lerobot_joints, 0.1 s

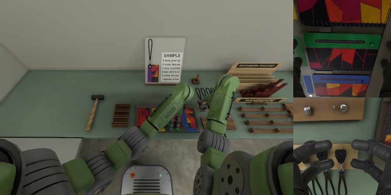R joints 25 0 54 56 125 141 10, 494 -394 857, 0 0 -100, 1 100 0, 28, tips 18 -22 131, 18 22 130, -18 22 131, -18 -22 131. L joints -46 19 33 55 127 138 -7, 442 -166 851, 0 2 -100, 100 0 0, 126, tips 18 82 143, 18 -81 142, -18 -82 142, -18 81 142. Torso joints 695. Base. Head 0 54. Camera 106 -2 1531, 58 0 -81, 0 -100 0
{"right_j1.pos": 25.4, "right_j2.pos": -0.3, "right_j3.pos": 53.7, "right_j4.pos": 56.2, "right_j5.pos": 125.4, "right_j6.pos": 140.9, "right_j7.pos": 10.5, "right_grip.pos": 22, "right_thumb_x.pos": 18.4, "right_thumb_y.pos": -22.2, "right_thumb_z.pos": 130.7, "right_index_x.pos": 18.4, "right_index_y.pos": 21.9, "right_index_z.pos": 130.5, "right_middle_x.pos": -18.4, "right_middle_y.pos": 22.0, "right_middle_z.pos": 130.7, "right_ring_x.pos": -18.4, "right_ring_y.pos": -21.9, "right_ring_z.pos": 130.7, "left_j1.pos": -45.5, "left_j2.pos": 19.4, "left_j3.pos": 32.8, "left_j4.pos": 55.0, "left_j5.pos": 126.9, "left_j6.pos": 137.8, "left_j7.pos": -6.9, "left_grip.pos": 100, "left_thumb_x.pos": 18.4, "left_thumb_y.pos": 81.6, "left_thumb_z.pos": 142.6, "left_index_x.pos": 18.4, "left_index_y.pos": -81.3, "left_index_z.pos": 142.0, "left_middle_x.pos": -18.4, "left_middle_y.pos": -82.0, "left_middle_z.pos": 142.5, "left_ring_x.pos": -18.4, "left_ring_y.pos": 81.4, "left_ring_z.pos": 142.1, "t1.pos": 694.6, "forward.pos": 0.0, "left.pos": 0.0, "turn_left.pos": 0.0, "pan.pos": 0.1, "tilt.pos": 54.4}

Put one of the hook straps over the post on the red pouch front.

{"right_j1.pos": 25.4, "right_j2.pos": -0.3, "right_j3.pos": 53.7, "right_j4.pos": 56.3, "right_j5.pos": 125.4, "right_j6.pos": 140.9, "right_j7.pos": 10.5, "right_grip.pos": 22, "right_thumb_x.pos": 18.4, "right_thumb_y.pos": -22.2, "right_thumb_z.pos": 130.7, "right_index_x.pos": 18.4, "right_index_y.pos": 22.1, "right_index_z.pos": 130.4, "right_middle_x.pos": -18.4, "right_middle_y.pos": 22.1, "right_middle_z.pos": 130.6, "right_ring_x.pos": -18.4, "right_ring_y.pos": -21.7, "right_ring_z.pos": 130.6, "left_j1.pos": -45.6, "left_j2.pos": 18.9, "left_j3.pos": 36.6, "left_j4.pos": 54.0, "left_j5.pos": 123.6, "left_j6.pos": 142.2, "left_j7.pos": -10.2, "left_grip.pos": 100, "left_thumb_x.pos": 18.4, "left_thumb_y.pos": 81.9, "left_thumb_z.pos": 142.6, "left_index_x.pos": 18.4, "left_index_y.pos": -81.4, "left_index_z.pos": 141.9, "left_middle_x.pos": -18.4, "left_middle_y.pos": -81.2, "left_middle_z.pos": 142.3, "left_ring_x.pos": -18.4, "left_ring_y.pos": 81.5, "left_ring_z.pos": 142.0, "t1.pos": 694.7, "forward.pos": 0.0, "left.pos": 0.0, "turn_left.pos": 0.0, "pan.pos": 0.1, "tilt.pos": 54.4}
